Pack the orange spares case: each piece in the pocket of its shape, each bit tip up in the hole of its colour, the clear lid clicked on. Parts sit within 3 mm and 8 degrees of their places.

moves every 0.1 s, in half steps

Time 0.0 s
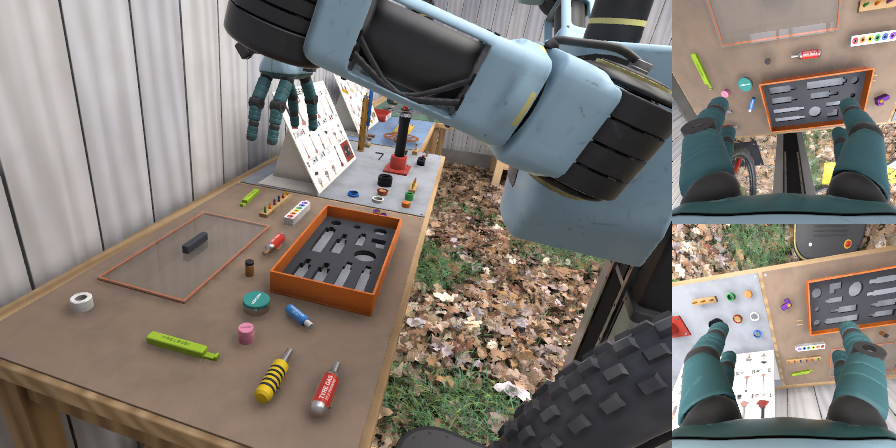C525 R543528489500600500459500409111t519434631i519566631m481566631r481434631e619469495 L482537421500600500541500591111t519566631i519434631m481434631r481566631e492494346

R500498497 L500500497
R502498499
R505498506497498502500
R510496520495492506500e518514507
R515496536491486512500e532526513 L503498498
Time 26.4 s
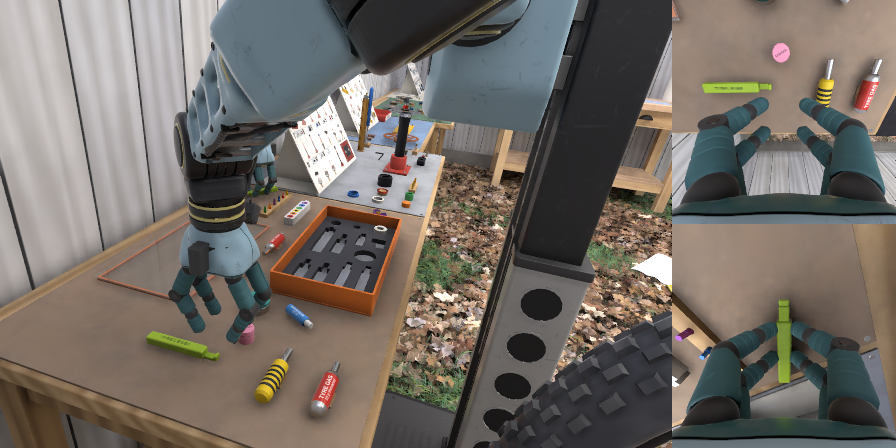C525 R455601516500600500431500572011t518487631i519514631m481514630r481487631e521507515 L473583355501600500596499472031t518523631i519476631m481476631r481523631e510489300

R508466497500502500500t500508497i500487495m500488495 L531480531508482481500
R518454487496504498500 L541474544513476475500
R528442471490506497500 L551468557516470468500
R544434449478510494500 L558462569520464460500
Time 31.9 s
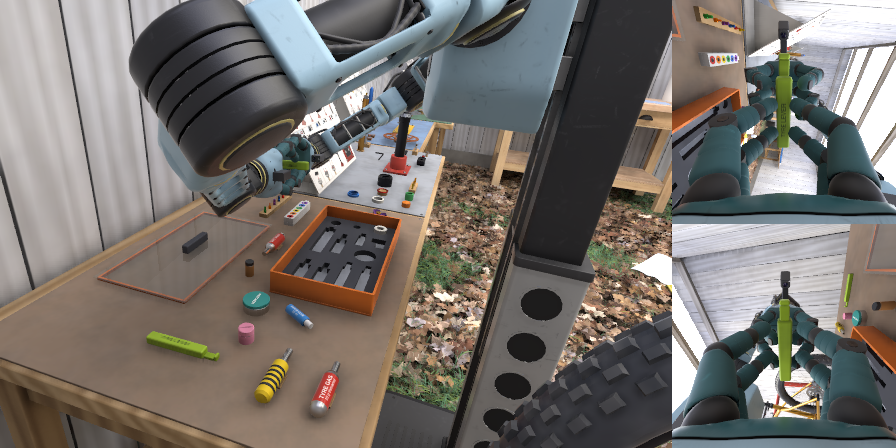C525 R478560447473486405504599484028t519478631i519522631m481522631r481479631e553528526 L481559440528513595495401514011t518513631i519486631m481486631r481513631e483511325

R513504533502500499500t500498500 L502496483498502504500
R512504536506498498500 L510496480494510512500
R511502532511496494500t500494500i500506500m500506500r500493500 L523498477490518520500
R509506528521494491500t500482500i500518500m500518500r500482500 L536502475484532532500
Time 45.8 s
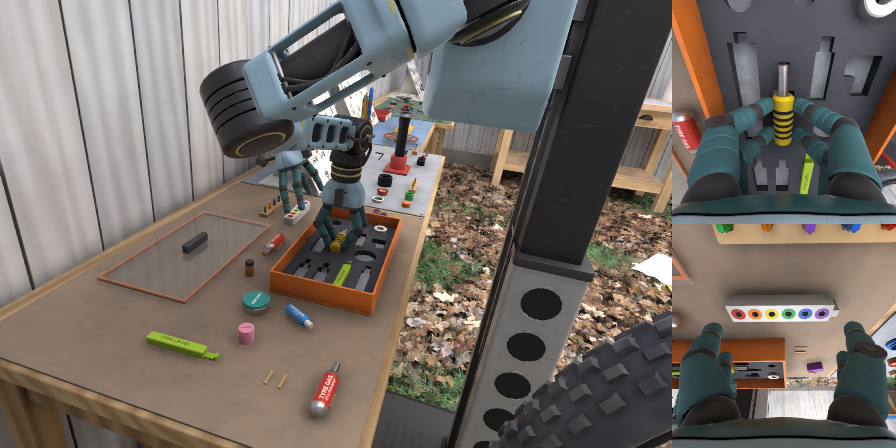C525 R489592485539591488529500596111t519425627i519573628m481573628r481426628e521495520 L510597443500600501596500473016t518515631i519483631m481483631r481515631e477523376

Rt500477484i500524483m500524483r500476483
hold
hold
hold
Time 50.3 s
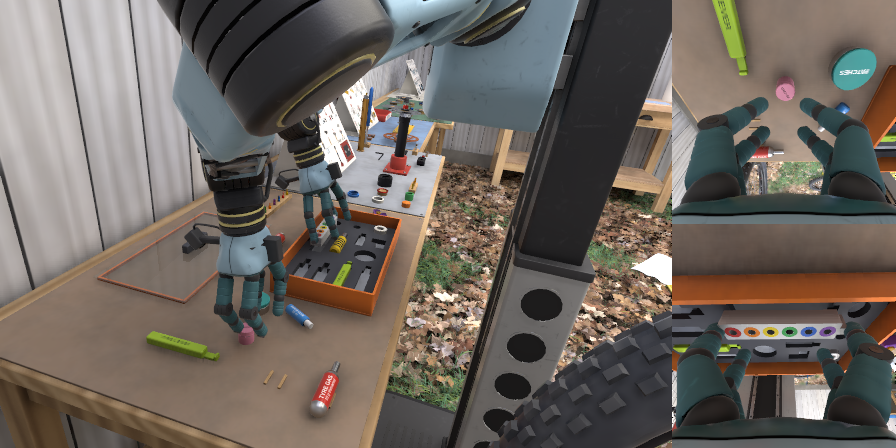C525 R506591448539591489527499596111t519432629i519569629m481548635r481451635e513495508 L481592369515599495532500595031t518524631i519476631m481476631r481524631e494499309

hold
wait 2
R501502502
R501508502
R502514503498500501500
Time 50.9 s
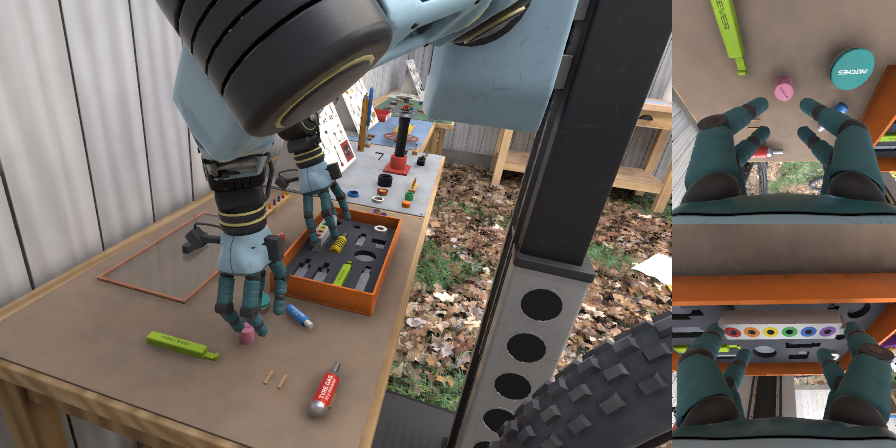C525 R506591449539591489527499596111t519432629i519569629m481548635r481451635e513495508 L481592369515599495532500595031t518524631i519476631m481476631r481524631e494499310

R502520503
R502520503
R501516502
R501510502
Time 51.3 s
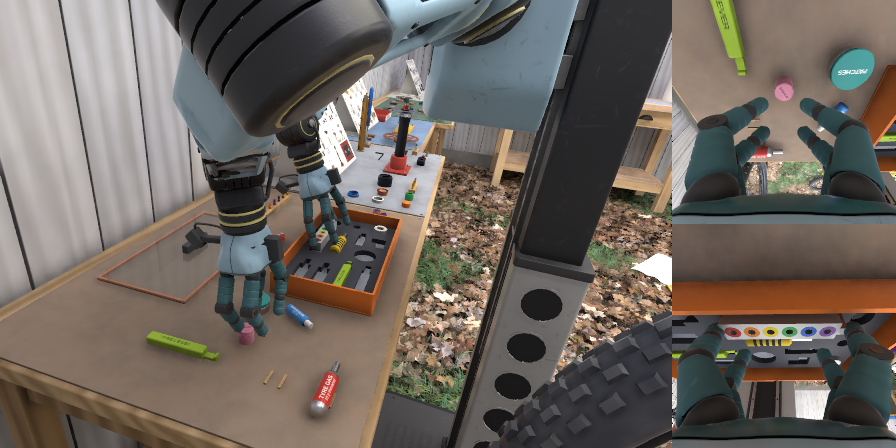C525 R506594449539591489527500596111t519432629i519569629m481548635r481451635e513497508 L481592369515599495532500595031t518524631i519476631m481476631r481524631e494499310

hold
hold
hold
hold
Rt500505502i500490503 L501504502
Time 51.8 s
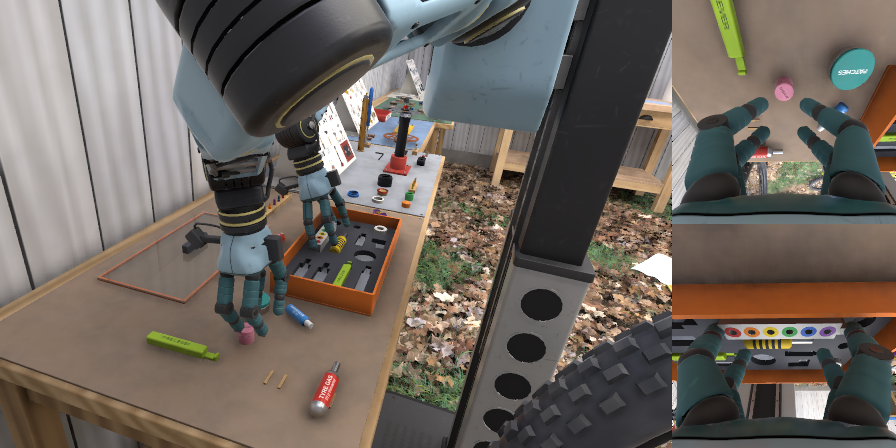C525 R506595449539591489527500596111t519432629i519569629m481548635r481451635e513497508 L481592369515599495532500595031t518524631i519476631m481476631r481524631e494499310

R503500500t500499500i500499500 L501512502
Rt500498500i500502499m500502501r500498501 L501522502
Rt500496498i500504497m500505500r500495500 L501528502502500499500
Rt500494497i500508495m500514497r500486497 L500526503
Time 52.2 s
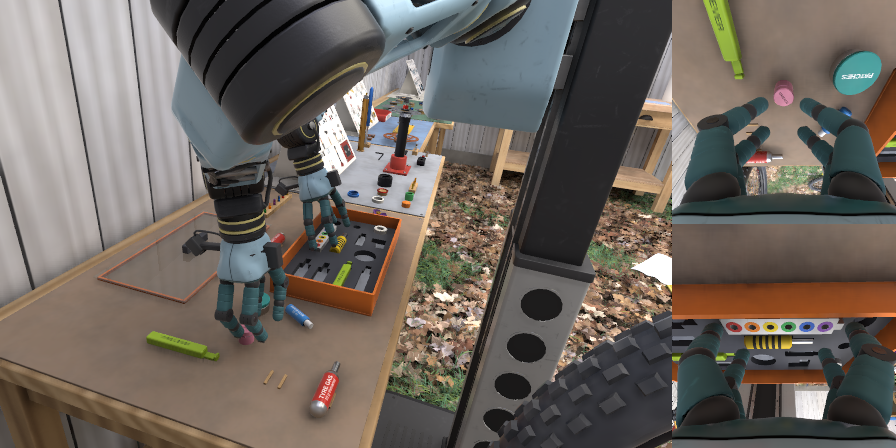C525 R506595449539591489527500596111t519428628i519572627m481551636r481449636e513497508 L481595369515599495532500595031t518524631i519476631m481476631r481524631e494500310

Rt500496497i500505497m500517494r500483494 L500520503
Rt500499500i500500501m500517494r500484494 L501514502
R503496500t500502501m500512495r500488495 L501508502t500494500i500506500m500507500r500493500
R505482504m500508496 L503504500t500495500i500505499m500505499r500495499
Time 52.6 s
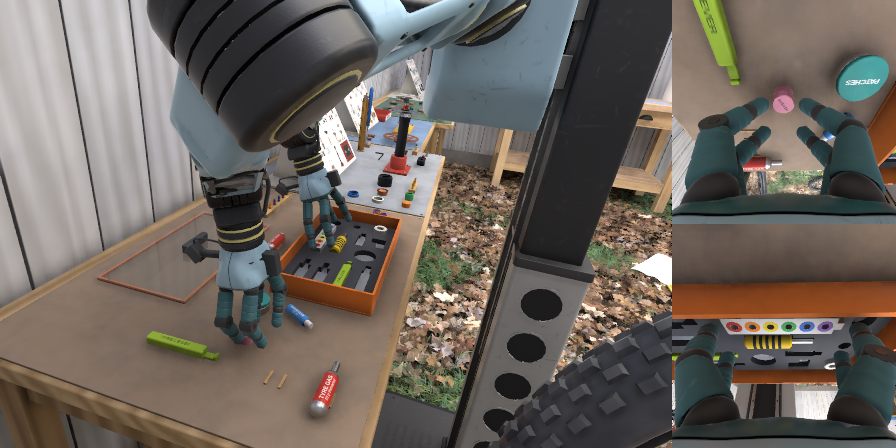C525 R506595449539591489527500596111t519426627i519574627m481568630r481431630e513497508 L480598369515599495532499595027t518521631i519478631m481478631r481521631e493501311

R509464508500498500500r500495497 Lt500496499i500507498m500507498r500492498
R521444527501494502500m500503498r500497498 Lt500496500i500504500m500505500r500495500
R532432549500490503500 Lt500496500i500504500r500496500
R550438575501486504500 Lt500501501i500498501m500503501r500497501
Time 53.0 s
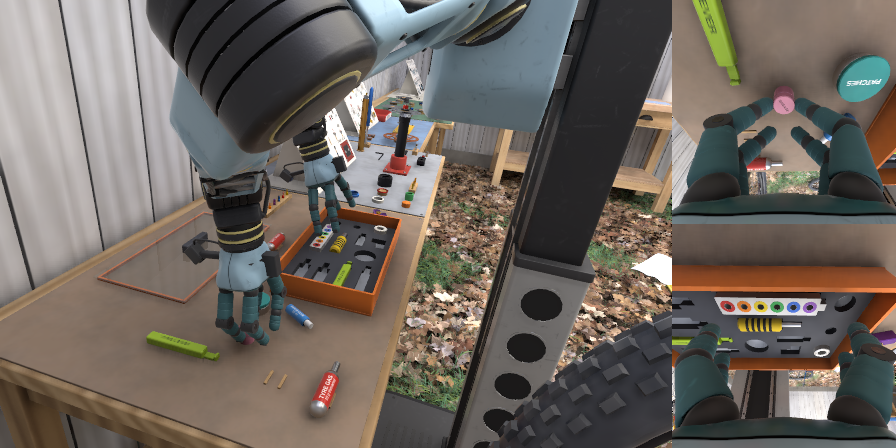C525 R508589452538592490525500597111t519427627i519573627m481572628r481428627e515492512 L480598369515599495532499595020t518518631i519482631m481484631r481516631e493502311

R565452596501482504500t500506504i500493504m500495503r500505503e561454584 L502496503t500502500m500504500r500496500
R580472615501478504500t500512504i500487504m500489504r500511504e593488603 L504482509498502501500t500497499i500505499m500503499r500497499
R591486629502474503500t500513503i500487503e626516616 L507462520498504501500t500493498i500510497m500507497r500493497
R596494640501474504500t500512501i500489501m500490502r500510502e656530615 L513436540500510500500t500493498
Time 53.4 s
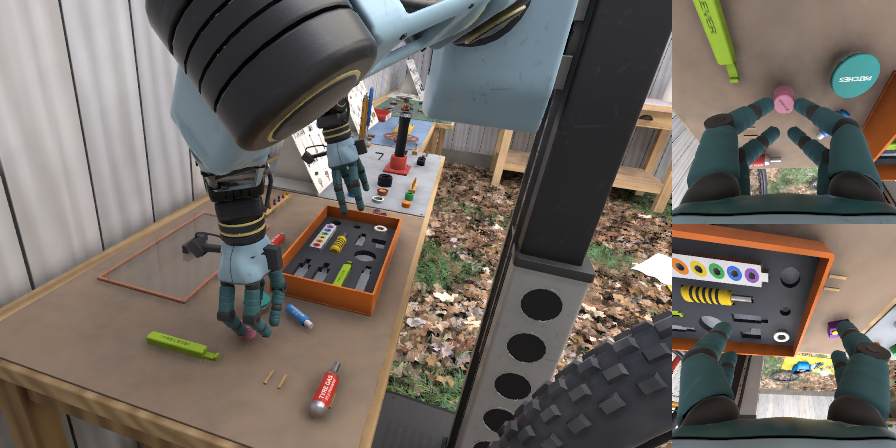C525 R518583468536593493515501599109t519438631i519563631m481564631r481436631e527487527 L481596370515599495533500594019t518517631i519482631m481488630r481512630e493501311

R600498645502472506500t500511500i500488500m500487501r500513501e679534603 L521420564500514500500
R599500643502472506500t500511500i500488500m500488500r500512500e691528583 L531424594500522500500
R597502637504474505500t500511500i500488500m500489500r500511500e694520561 L540440618500528500500
R588502626504476505500t500511500i500488500m500490500r500511500e681508536 L546464641499532498500i500509497
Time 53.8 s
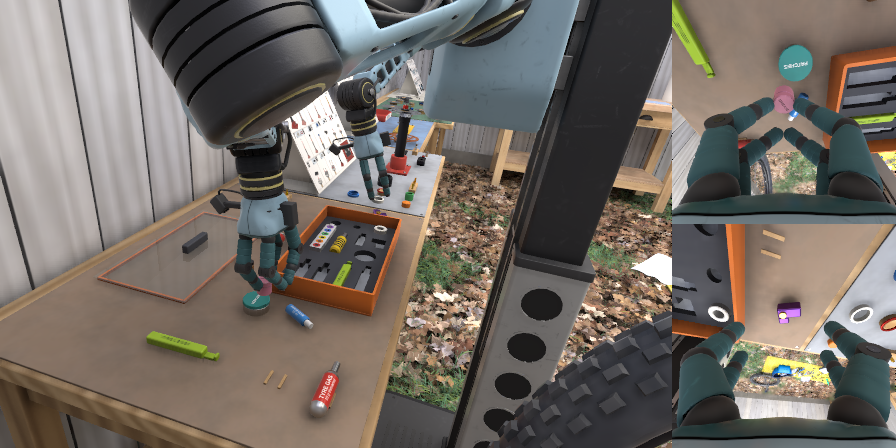C525 R534582492533595498500502600079t519453631i519548631m481550631r481450631e555492542 L485584385514599493544500590018t518517631i519482631m481492628r481508628e488502316

R576502610504480505500t500511500i500488500m500489500r500511500e659506515 L551482657500536500500
R561500587504482502500t500511500i500488500m500489500r500511500 L555492672500540500500
R546500563t500510500i500489500m500489500r500511500 L561498682500542500500
R529500538503492500500t500505500i500495500m500490500r500510500 L563502688502544499500
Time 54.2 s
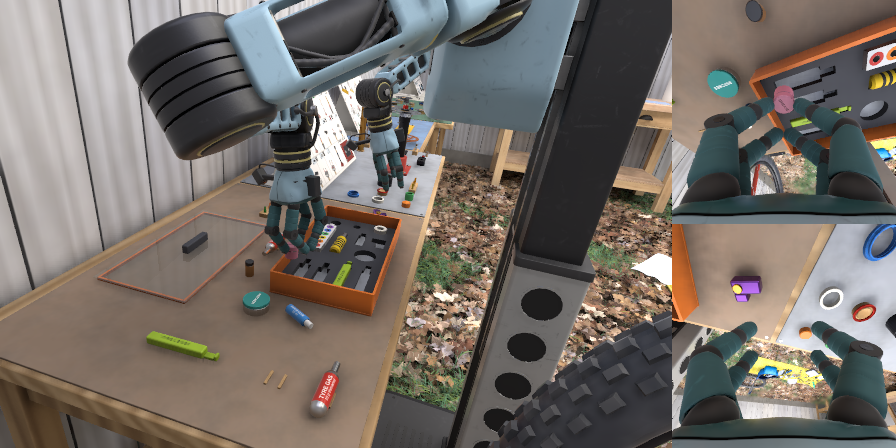C525 R543582505531595502491501600053t519466631i519535631m481538632r481462632e577492544 L493583411513599489561500579018t518517631i519482631m481492628r481508628e476513338

R517500519t500503500i500496500m500495500r500505500 L565506692503544500500
Rm500495500r500504500 L563512688503544500500
Rt500505499i500494499m500496499r500504499 L562518684503542500500
Rt500501500i500499500m500499500r500501500 L559522671503540500500
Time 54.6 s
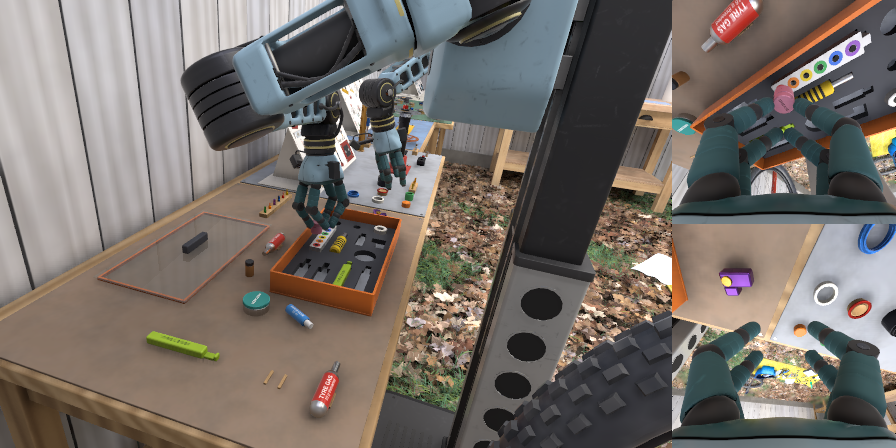C525 R544583507530595503490500599046t519469631i519531631m481532631r481468631e581492544 L502585440511598486578500563018t518517631i519482631m481492628r481508628e474520371

Rm500499500r500501500 L554522657503536500500
Ri500501500 L548522637504532502500
Rt500499500 L540520615506528501500
L531518587506522501500
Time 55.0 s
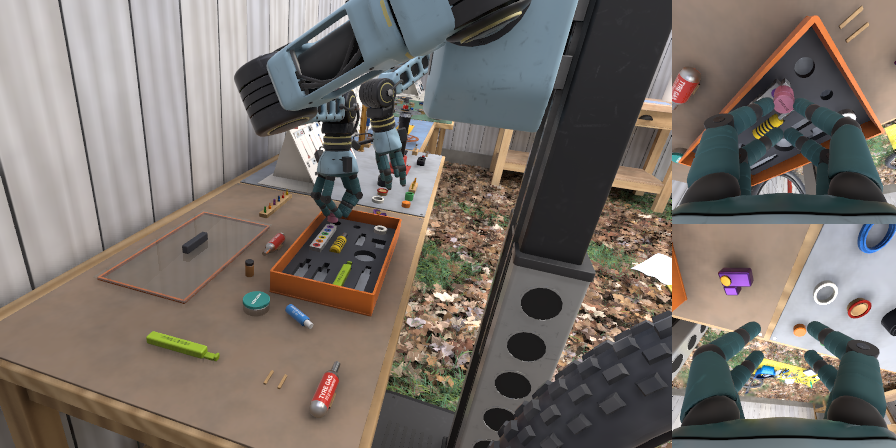C525 R544583507531595503490500599047t519468631i519532631m481532631r481468631e581492544 L509589461508598485587500549018t518517631i519482631m481492628r481508628e483521395

L522514561
L511508534504508502500
L505504516
L501502504503502500500
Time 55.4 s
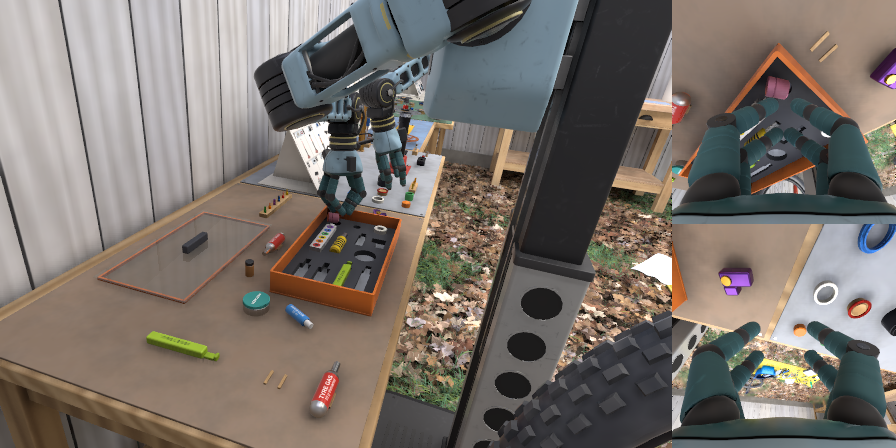C525 R544583507531595503490500599048t519468631i519532631m481532631r481468631e581492544 L511590467507599486590500544008t518513629i519488629m481492628r481508628e488520402

L500500500t500497500m500501500r500499500
Lt500498500m500502500
Lt500503501i500496502m500496502r500504502
Lt500499500i500501501m500501501r500499501
Lt500503501i500495502m500496502r500504502
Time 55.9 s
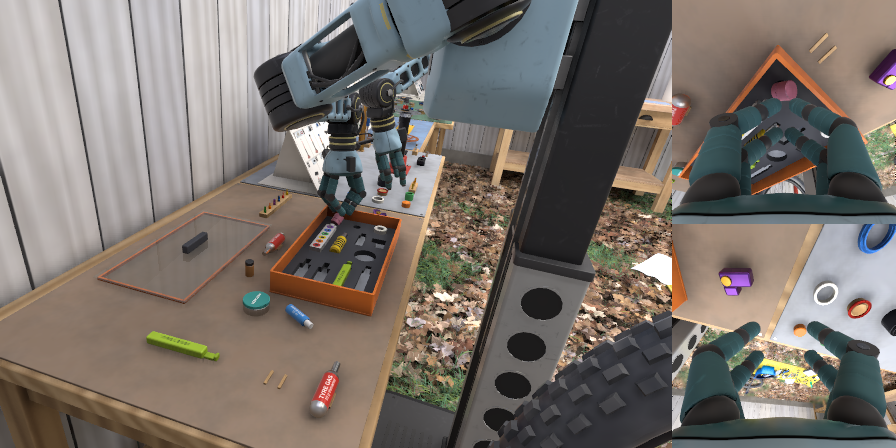C525 R544583507531595503490500599048t519468631i519532631m481532631r481468631e581492544 L511590467507599486590499544006t518512630i519490629m481491629r481509629e488520402

L499496496t500501501i500497501m500498501r500502501
L496490488502500499500t500505501i500494501m500494501r500507501
L491482479505498494500t500508501i500491501m500489501r500511501
L490470467512496483500t500510501i500490501m500487501r500513501
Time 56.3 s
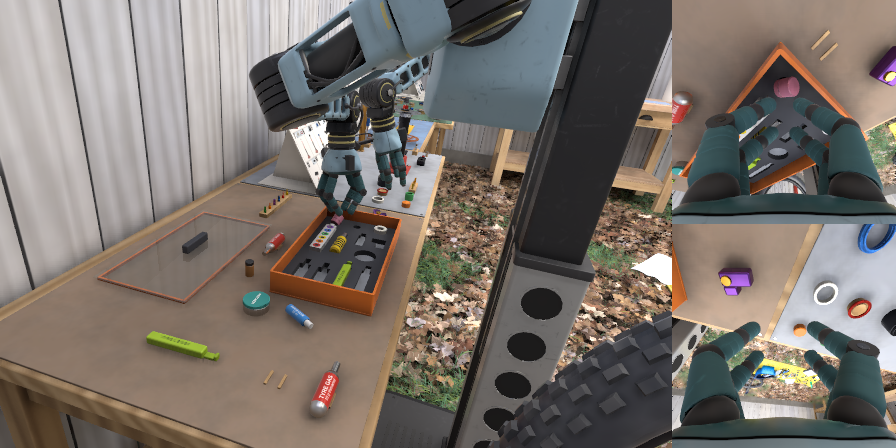C525 R544583507531595503490500599048t519468631i519532631m481532631r481468631e581492544 L510589466509599488590498544019t518518631i519483631m481484631r481516631e486520401

R498498494501498502500t500509500i500492500m500495500r500509500 L490458457520492470500t500507500
R490498487501490504500t500511500i500490500r500511500 L492448450530490457500i500495500
R478498474502478509500t500505500i500495500m500495500r500505500 L494442446539488445500
R462498456502460516500t500504500i500495500m500494500r500505500 L494444442546486435500
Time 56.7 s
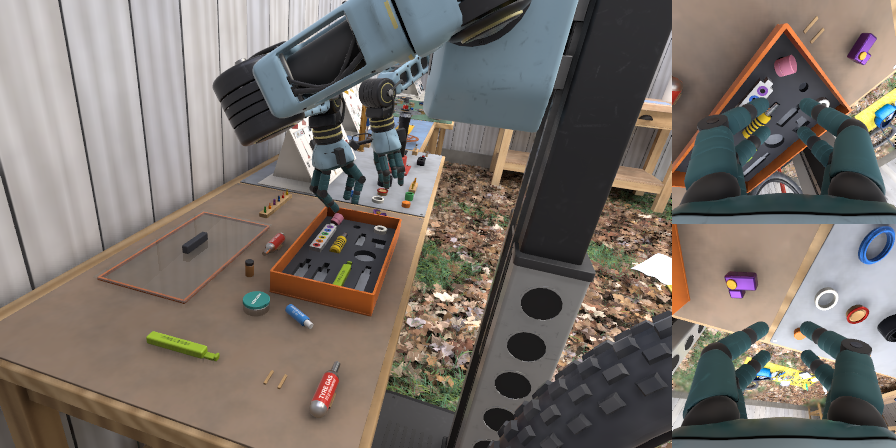C525 R542583505528596505484500599032t519476631i519525631m481527631r481476631e579492544 L510581459530595504584471546031t518524631i519476631m481476631r481524631e479522385

R444498440500442523500i500497500m500494500 L490450440551484428500
R429498423497426530500t500503499m500497499r500504499 L483462438553482424500
R419502413494414535500t500501500m500497500r500501500 L473476435555482423500
R413510408489408536500 L462490433553482424500
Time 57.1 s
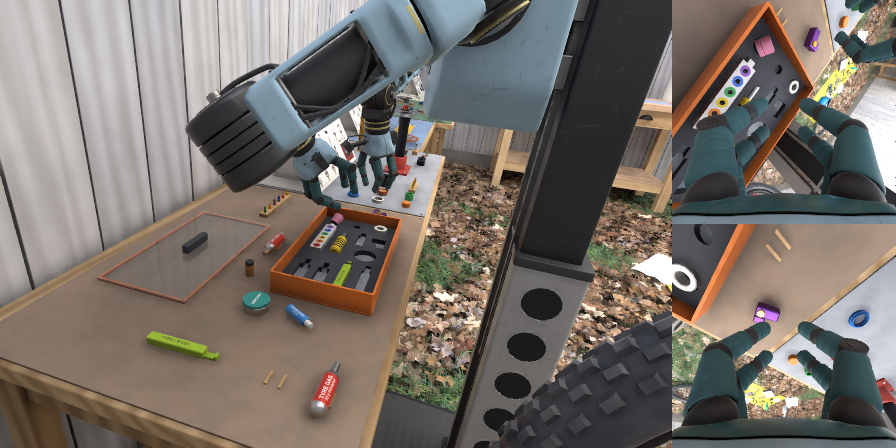C525 R531583494510599511448496585027t519479631i519522631m481523631r481479631e568494544 L508575451562572531561431539031t518524631i519476631m481476631r481524631e479527360

R413518408487408535500e414518485 L452500433551482428500
R417524415483414533500m500499500e424518480 L448504434549484435500
R428528424482422529500e437510483 L447506440543484445500
R442528441484438522500e454510485 L455504451533488457500
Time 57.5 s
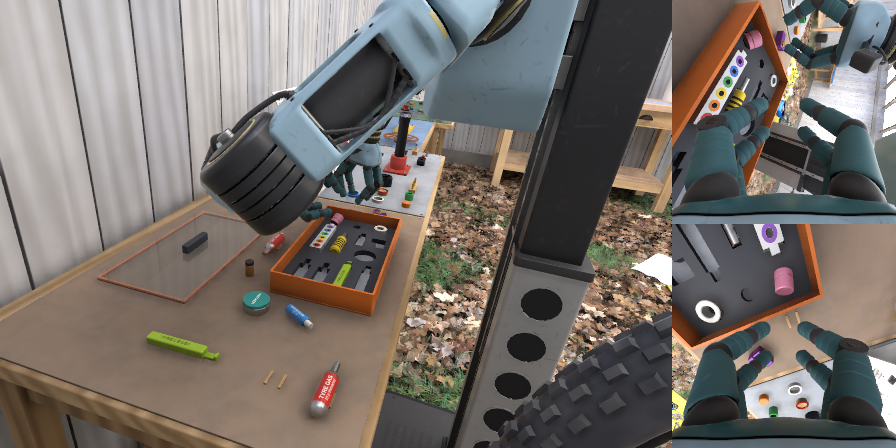C525 R518587481491599503417490555027t519478631i519522631m481522631r481478631e555497541 L501575442577538550531408523031t518524631i519476631m481476631r481524631e487533347

R460522457486456515500 L468504464523492470500
R476514475492474509500 L481502479513496480500
hold
L499500496
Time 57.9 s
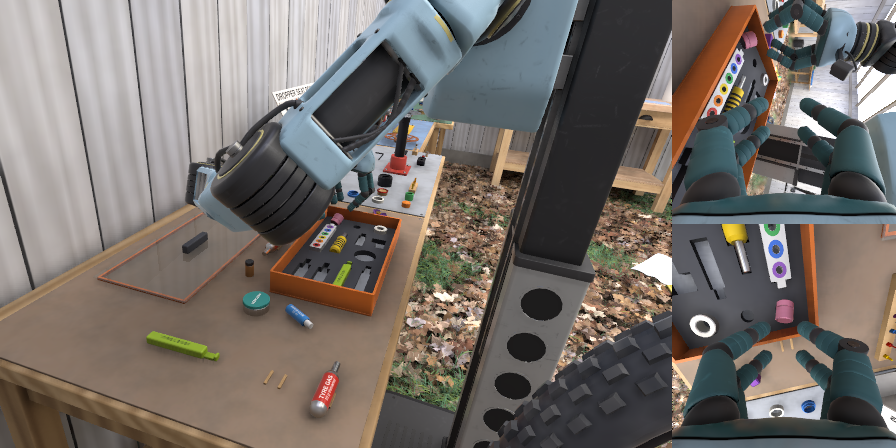C525 R514589477486599497410488543027t519478631i519522631m481522631r481478631e550498539 L497575439579526555520403516031t518524631i519476631m481476631r481524631e489534345

hold
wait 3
L500500497
L502500496
hold
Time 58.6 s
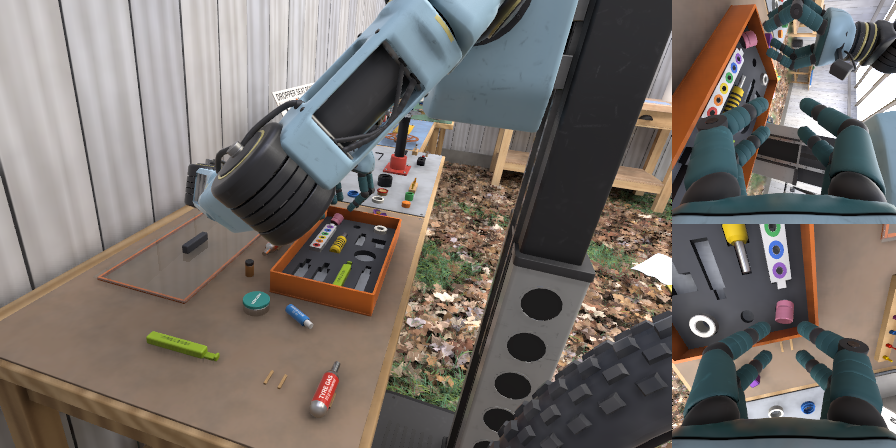C525 R514589477485599497410488543027t519478631i519522631m481522631r481478631e551498539 L497575438580526555520403516031t518524631i519476631m481476631r481524631e489535345

hold
hold
R503506500496502501500
R501514502490502503500
R501524502487502502500
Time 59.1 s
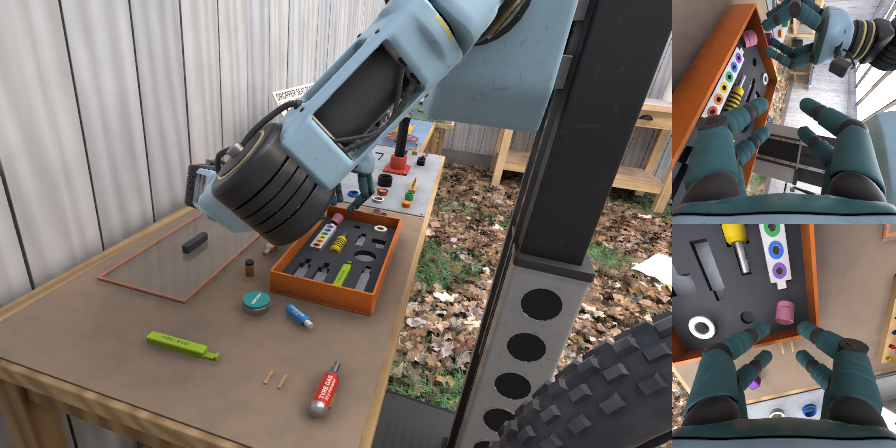C525 R514590477485599494411489544027t519478631i519522631m481522631r481478631e552499540 L497575438580526555520403516031t518524631i519476631m481476631r481524631e489535345

R500530503487502502500
R498532501
R498532497
R498526497
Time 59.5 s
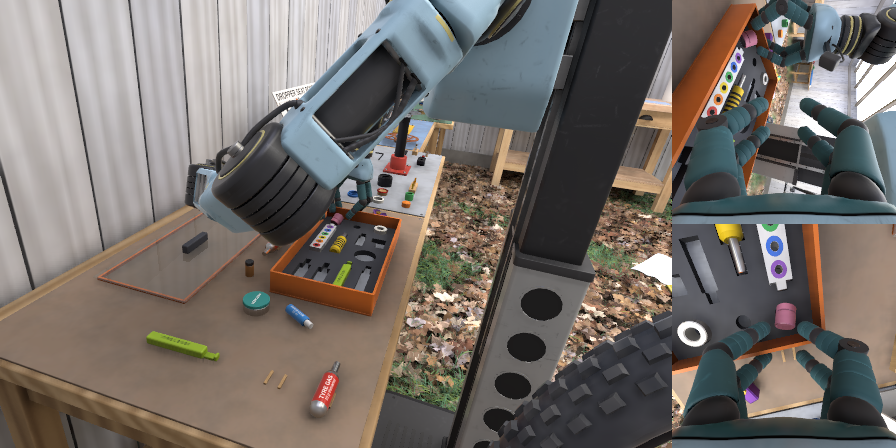C525 R513595477484598490411490545027t519478631i519522631m481522631r481478631e553500540 L497575438579526555520403516031t518524631i519476631m481476631r481524631e489535345

R498520497
R500512497
R500508497t500506500i500494500m500494500r500506500
Ri500490500
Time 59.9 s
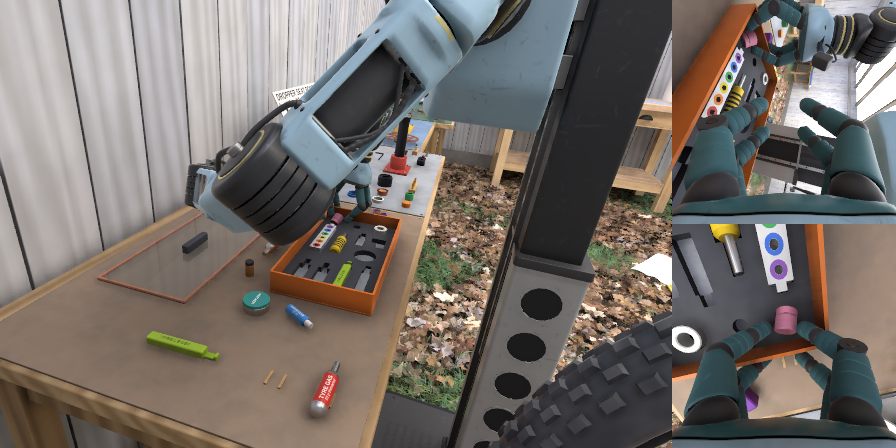C525 R513598477484598490411490545022t519481631i519520631m481519631r481480631e552502539 L497575438580526555520403516031t518524631i519476631m481476631r481524631e489535345

Rt500506500i500495500r500506500
R500500500t500501500i500501500m500494500r500506500
Rt500503499i500495498m500497499r500504499
R498500501t500505498i500491497m500494498r500506498
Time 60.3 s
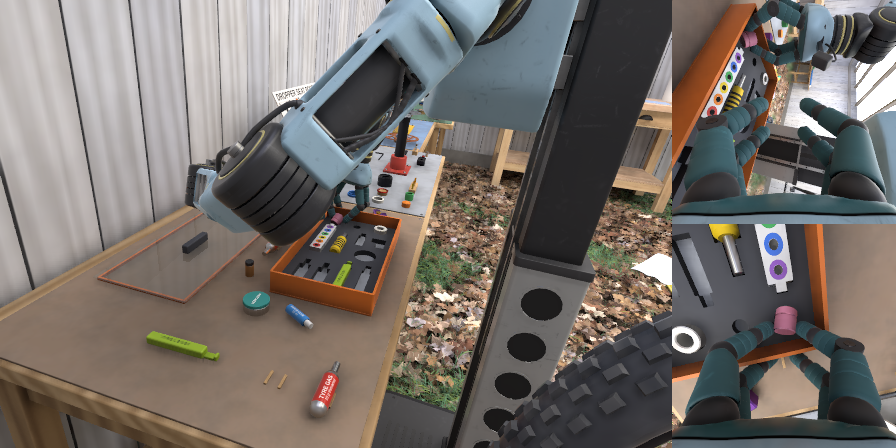C525 R513598477484598489411490545019t519483631i519519631m481514631r481486631e552502539 L497575438580526555520403516031t518524631i519476631m481476631r481524631e489535345

Ri500490497
Ri500492498m500497499r500503499
hold
R502496499
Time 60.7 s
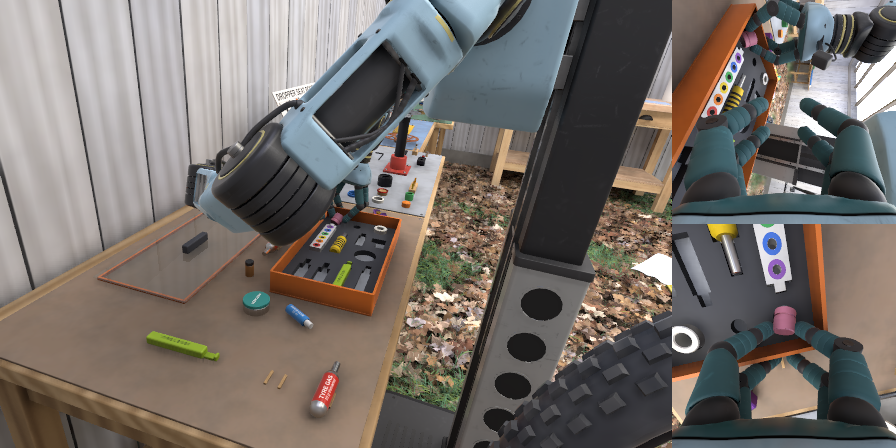C525 R513598477484598490411490545018t519483631i519518631m481510630r481490630e552502539 L497575438580526555520403516031t518524631i519476631m481476631r481524631e489535345

R502490499t500505499
R503482500
R506476501
R506474501
